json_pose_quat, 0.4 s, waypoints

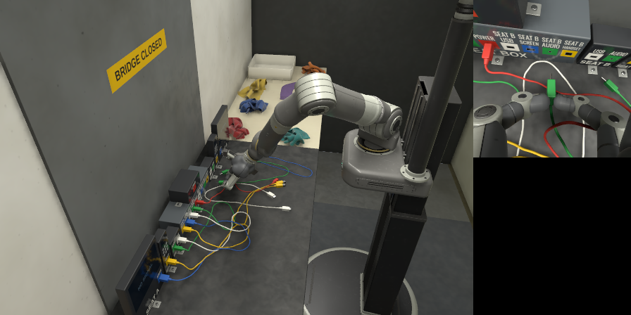R 624 71 74, 60 -3 -80, 6 -99 8, 5, tips 0 -15 160, 30 126 156, 0 12 162, -30 127 155. Camera 225 1206 1047, 24 -78 -58, -96 -27 -3
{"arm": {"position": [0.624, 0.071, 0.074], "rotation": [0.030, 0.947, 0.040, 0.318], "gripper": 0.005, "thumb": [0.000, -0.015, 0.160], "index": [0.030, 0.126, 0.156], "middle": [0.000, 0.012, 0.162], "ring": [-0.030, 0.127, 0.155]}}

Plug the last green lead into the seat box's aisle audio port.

{"arm": {"position": [0.649, 0.079, 0.054], "rotation": [0.028, 0.917, 0.008, 0.397], "gripper": 0.000, "thumb": [0.000, 0.006, 0.144], "middle": [0.000, -0.022, 0.134], "ring": [-0.030, 0.126, 0.155]}}
